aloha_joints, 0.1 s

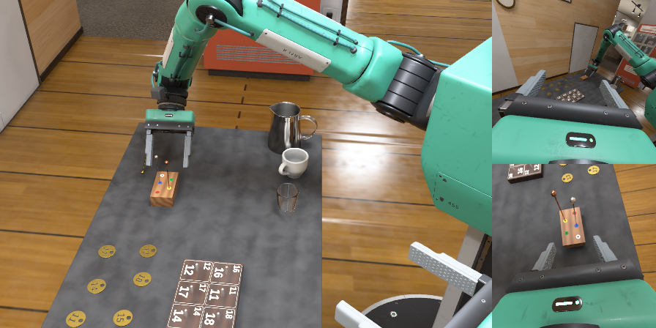R joints 129 40 118 97 73 81 -161, 358 -660 50, 54 46 -71, 65 -76 0, 76. L joints 63 16 -21 92 -72 75 -34, 611 24 406, -7 -100 -7, -100 7 -3, 110. Torso joints 538. Camera 966 166 830, -57 -54 -61, -69 72 1
[1.091, 0.286, -0.361, 1.601, -1.255, 1.313, -0.601, 1.00, 2.252, 0.690, 2.064, 1.692, 1.275, 1.410, -2.814, 0.69, 0.538]

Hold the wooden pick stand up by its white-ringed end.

[1.091, 0.286, -0.361, 1.602, -1.254, 1.313, -0.601, 1.00, 2.230, 0.692, 2.112, 1.697, 1.294, 1.375, -2.821, 0.69, 0.538]
